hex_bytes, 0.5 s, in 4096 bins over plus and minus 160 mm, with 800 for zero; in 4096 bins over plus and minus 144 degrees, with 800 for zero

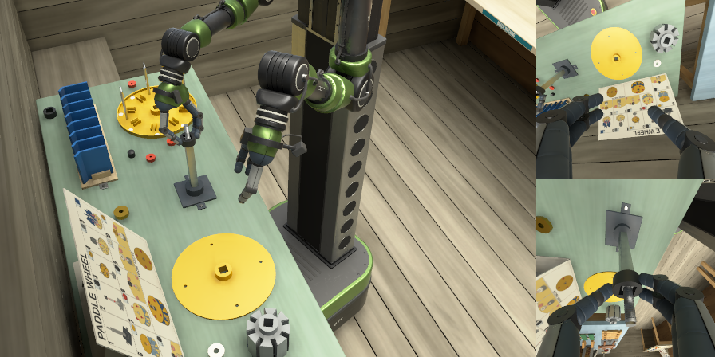R -220 1017 1158, 27 91 -32, 80 -2 59, 31, tips 0 -24 145, 12 25 146, -12 25 147. L -52 837 815, -35 94 0, 1 0 -100, 60, tips 0 39 145, 12 -38 147, -12 -38 147. Base. Camera 1230, 0 71 70, 100 1 0

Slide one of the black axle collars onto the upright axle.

9487F8AC1800800800DF08007FF7FD8008008008008008008037FD7FD80080080085A800800800800800800800800800800800800
